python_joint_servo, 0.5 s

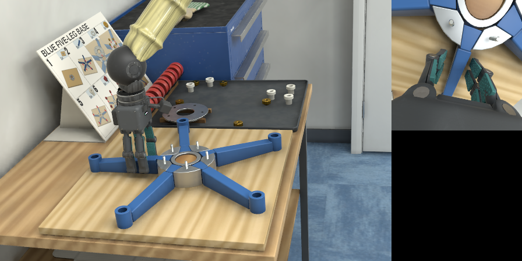R joints 116 10 30 83 -44 -48 44, 849 -83 52, -1 0 -100, 10 100 0, 53. Torso joints 621. Base. Camera 481 1058 657, 18 -89 -42, -98 -15 -10
arm.servo_j([2.031, 0.179, 0.518, 1.444, -0.763, -0.829, 0.768])
arm.gripper.move(0.053)
torso.move(0.621)
base.move(0.000, 0.000, 0.000)

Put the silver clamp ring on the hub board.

arm.servo_j([2.132, 0.265, 0.489, 1.504, -0.701, -0.898, 0.847])
